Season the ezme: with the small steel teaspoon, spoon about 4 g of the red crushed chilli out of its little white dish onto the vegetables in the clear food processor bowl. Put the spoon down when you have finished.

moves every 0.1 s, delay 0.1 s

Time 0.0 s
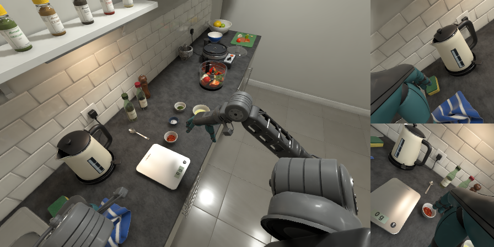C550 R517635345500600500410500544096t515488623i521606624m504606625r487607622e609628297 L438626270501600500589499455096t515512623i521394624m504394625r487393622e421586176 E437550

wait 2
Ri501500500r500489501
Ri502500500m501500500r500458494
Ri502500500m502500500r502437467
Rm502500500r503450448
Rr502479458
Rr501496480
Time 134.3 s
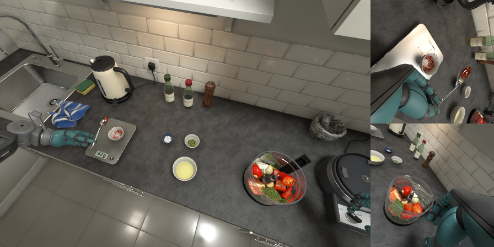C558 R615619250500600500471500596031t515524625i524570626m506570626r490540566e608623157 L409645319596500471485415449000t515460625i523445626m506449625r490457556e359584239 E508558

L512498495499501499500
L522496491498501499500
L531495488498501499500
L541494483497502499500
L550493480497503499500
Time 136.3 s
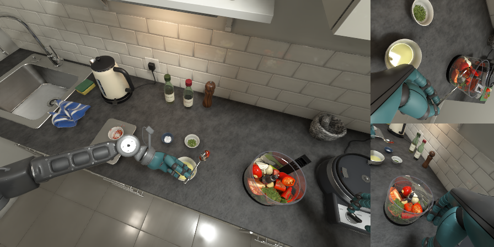C558 R615619250500600500471500596031t515524625i524570626m506570626r490540566e608623157 L510638281577491437468409475000t515460625i523445625m506449625r490457556e386602268 E508558

L560501482499510502500
L560501482498510502500
L559500482498510502500
L554499484497509503500
L547497487494508506500
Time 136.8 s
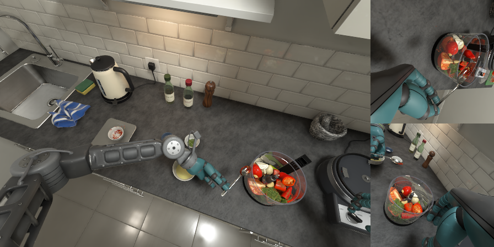C558 R615619250500600500471500596031t515524625i524570626m506570626r490540566e608622158 L540638270564491424467407484000t515460625i523445625m506449625r490457556e416607281 E508558

L537494491490506510500e549491513
L527491495488505514500e543486512
L516488499485504518500e535484510
L509486502482503522500
L505484504480502523500
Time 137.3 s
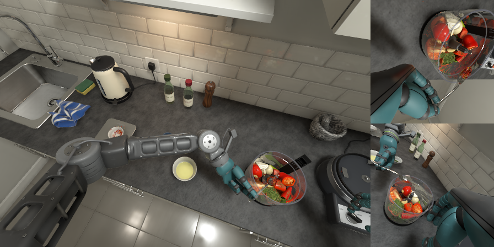C558 R615619250500600500471500596031t515524625i524570626m506570626r490540566e608623158 L555634267558488420490401508000t515460625i523445625m506449625r490457556e437601286 E508558

L504485505479501524500
L506486505479499523500
L508486505480496522500
L512487506480493522500
L514488507480491521500e519500496
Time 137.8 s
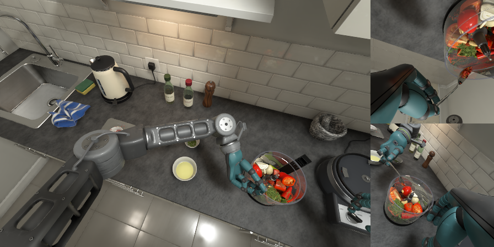C558 R615619250500600500471500596031t515524625i524570626m506570626r490540566e608622158 L559626270566485426529415543000t515460625i523445625m506449625r490457556e450596286 E508558

L517489507480489520500e515504494
L517490506481488519500
L515490506484489517500
L512492505488491514500
L509494504491494509500
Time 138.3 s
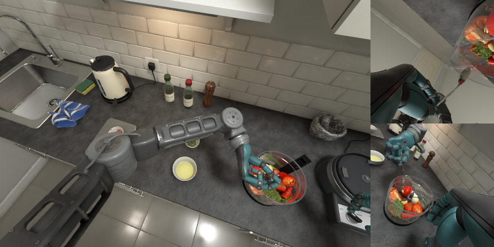C558 R615619250500600500471500596031t515524625i524570626m506570626r490540566e608622158 L568621274583490445543447573000t515460625i523445625m506449625r490457556e457597285 E508558

L506497502494496506500
hold
hold
hold
hold
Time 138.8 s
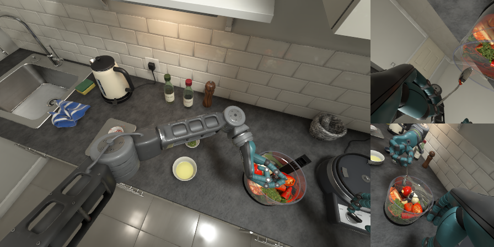C558 R615619250500600500471500596031t515524625i524570626m506570626r490540566e608622158 L570620275586493449543456579000t515460625i523445625m507449625r490457556e457597284 E508558

hold
hold
hold
hold
hold
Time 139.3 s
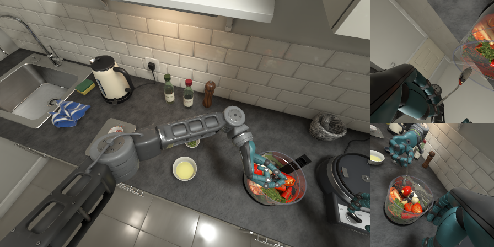C558 R615619250500600500471500596031t515524625i524570626m506570626r490540566e608623158 L570620275586493449543455579000t515460625i523445625m507449625r490457556e457597284 E508558

hold
Lt500489496m499504498
hold
hold
hold
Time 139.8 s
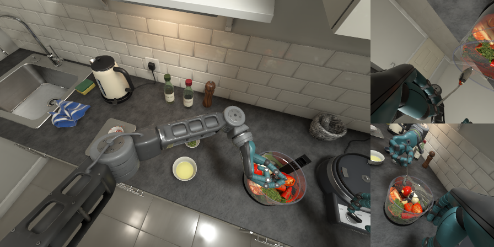C558 R615619250500600500471500596031t515524625i524570626m506570626r490540566e608622158 L570620275586493449543455579000t515460625i523445625m506448625r490457556e457597284 E508558

hold
hold
hold
hold
hold
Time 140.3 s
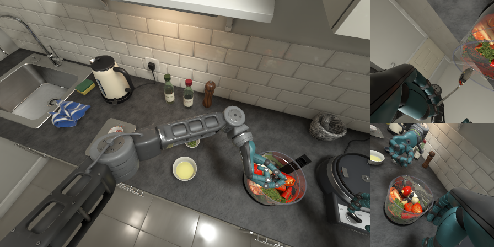C558 R615619250500600500471500596031t515524625i524570626m506570626r490540566e608622158 L570620275586493449543455579000t515460625i523445625m506448625r490457556e457597284 E508558

hold
hold
hold
L500499500
L497498500501501499500
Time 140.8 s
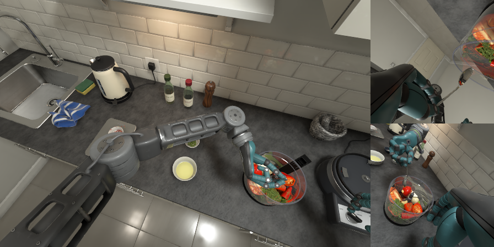C558 R615619250500600500471500596031t515524625i524570626m506570626r490540566e608622158 L570620275586493449543455579000t515460625i523445625m506448625r490457556e457597284 E508558

L494496500504503497500
L488493500507505494500
L483489500509507492500
L474488501512509491500
L466488503513510491500e473487509
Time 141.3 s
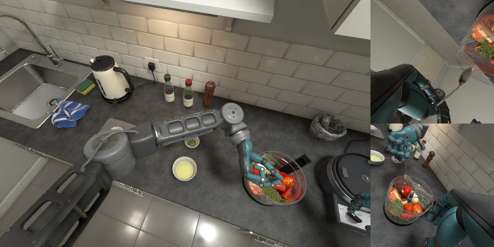C558 R615619250500600500471500596031t515524625i524570626m506570626r490540566e608623158 L564616274581491442544443570000t515460625i523445625m506448625r490457556e451594287 E508558

L458492507513508492500e463488509
L452496510511506495500e457490507
L445501514509503498500e451493504
L440505517508501500500e447494500
L437508519507499501500e445493496
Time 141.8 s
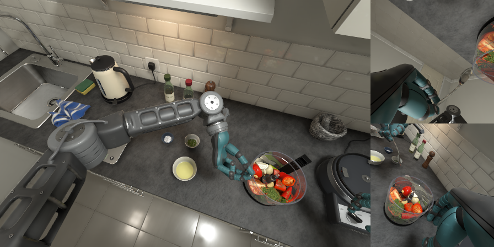C558 R615619250500600500471500596031t515524625i524570626m506570626r490540566e608623158 L542614278574495432544427553000t515460625i523445625m506448625r490457556e434590290 E508558

L436508520506498502500
L436509520506498503500
L437509520506498502500
L437509520506498502500
L437509520506498502500
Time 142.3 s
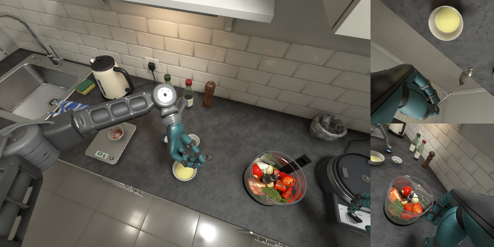C558 R615619250500600500471500596031t515524625i524570626m506570626r490540566e608623158 L506619290576507436544422545000t515460625i523445625m506448625r490457556e401586283 E508558

L436509520506498503500e462490481
L436509520506498503500e465489480
L436509520506498502500e469491480
L437510520506498502500e472494479
L438510520506498503500e477494482
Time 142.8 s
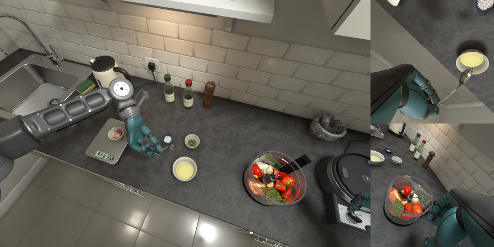C558 R615619250500600500471500596031t515524625i524570626m506570626r490540566e608623157 L472625302579516441545419538000t515460625i523445625m506448625r490457556e383582273 E508558

L440510519506498503500e480493483
L443512518506498503500
L447513517506498504500
L452516515505498505500t499490497i499505498m500505498
L456518514504498505500
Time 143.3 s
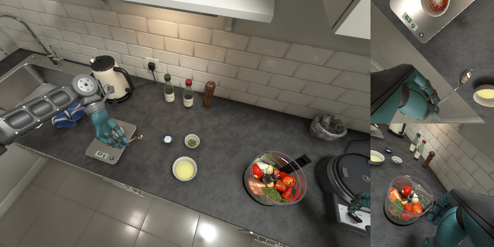C558 R615619250500600500471500596031t515524625i524570626m506570626r490540566e608623158 L442631312580527446549418531000t515460625i523445625m506448625r490457556e375580265 E508558

L458520513503498505500
L460520513503498505500
L462519512503497505500
L465518512504497505500
L470516510503498505500
